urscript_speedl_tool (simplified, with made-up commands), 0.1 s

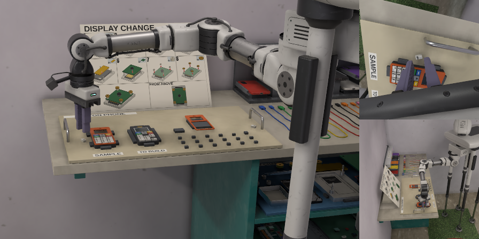R -249 577 1557, 0 100 0, -64 0 77, 21. Base. Camera 633, 1 33 94, 100 -3 0

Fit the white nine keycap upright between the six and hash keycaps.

speedl(in_tool([0.002, 0.000, 0.031, 0.00, 0.00, 0.00]), a=5)
rq_move(206)
set_base([0.000, 0.000, 0.00])
